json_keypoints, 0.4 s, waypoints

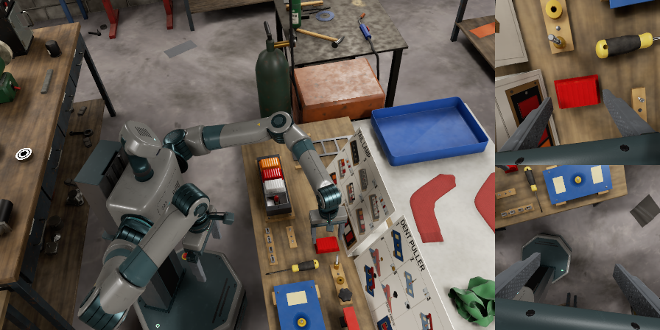R 417 -300 446, 0 0 -100, 0 -100 0, 128. L 703 62 64, 0 0 -100, -94 -35 0, 88. Base. Camera 805 -856 1541, -25 62 -75, 96 26 -11
{"right": {"points": [416.9, -300.2, 565.9, 416.6, -226.2, 445.9, 416.7, -374.2, 445.8]}, "left": {"points": [703.5, 62.3, 183.6, 653.0, 43.5, 63.6, 754.0, 81.3, 63.6]}, "base": [0.0, 0.0, 0.000]}

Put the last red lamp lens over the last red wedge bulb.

{"right": {"points": [417.2, -300.2, 565.8, 416.8, -226.3, 445.7, 416.8, -374.3, 445.8]}, "left": {"points": [702.9, 62.9, 144.9, 652.3, 44.1, 24.9, 753.3, 81.9, 24.8]}, "base": [-0.1, 0.0, 0.000]}
